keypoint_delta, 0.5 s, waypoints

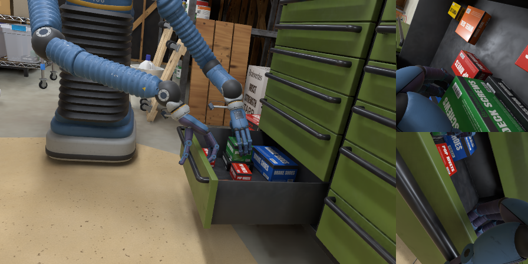R 43 399 918, 9 91 -40, 98 -1 20, 68, tips 15 -2 145, 23 81 142, 6 82 142, -11 82 137. L 228 424 1186, 26 95 17, -18 -12 98, 114, tips 14 24 140, 23 -104 142, 6 -104 142, -10 -104 138. Camera 692, 4 31 95, 99 -13 0

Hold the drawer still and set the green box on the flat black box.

R501501500512500503482501496t500521503i499482497m500490498r500495499 L500500500500499505501500496t500502499i500499500m500499500r500499500
